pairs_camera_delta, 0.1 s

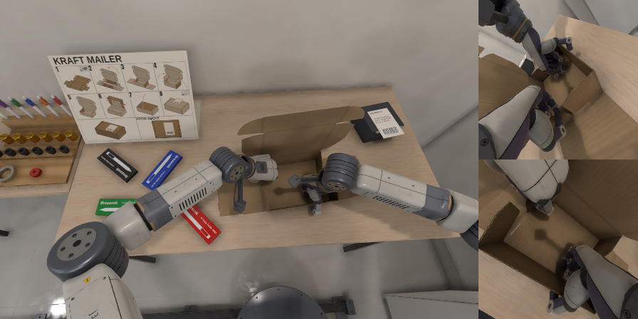R 219 139 729, 6 84 54, -11 -53 84, 31, tips 15 13 109, 16 75 110, 6 43 74, -10 41 66, -22 39 59. L 74 60 753, -1 23 97, -99 11 -4, 0, tips 18 -36 106, 20 -49 107, 6 -45 63, -10 -43 56, -22 -42 51. Base. Camera 728, -2 -47 -88

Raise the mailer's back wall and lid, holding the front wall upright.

R: position x=+3 y=-4 z=+1 rotation rx=-2.3 ry=+0.8 rz=-0.2 grip=+15 thumb thumb_x=+0 thumb_y=+0 thumb_z=+0 index index_x=-4 index_y=+32 index_z=-1 middle middle_x=+0 middle_y=+0 middle_z=-1 ring ring_x=+0 ring_y=+0 ring_z=-1 little little_x=+0 little_y=+0 little_z=+0 | L: position x=-1 y=+1 z=+8 rotation rx=-0.7 ry=-0.1 rz=+0.1 thumb thumb_x=+2 thumb_y=-18 thumb_z=-12 index index_x=+4 index_y=+18 index_z=-15 middle middle_x=+0 middle_y=+0 middle_z=+0 ring ring_x=+0 ring_y=+1 ring_z=+0 little little_x=+0 little_y=+0 little_z=+0 | base forward=+0 left=+0 turn_left=+0.0
